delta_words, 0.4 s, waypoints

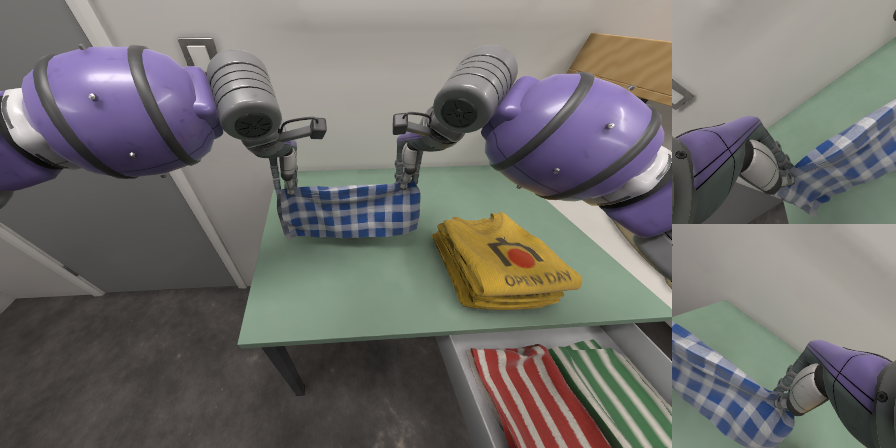R 141 272 402, 0 100 0, -6 0 100, 0, tips 14 38 125, 21 49 125, 2 47 125, -13 47 122. L -94 274 387, 0 100 0, 6 0 -100, 0, tips 15 -36 124, 21 -49 125, 8 -49 125, -13 -47 122. Base. Head 0 45. Camera 1250, 0 71 71, 100 0 0

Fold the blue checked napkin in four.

R away 40 tipaway 0t505536482i497478489m503490495r500500500 L away 40 tipaway 0t504465482i498522489m497511494r500500500 B500500500 E499498
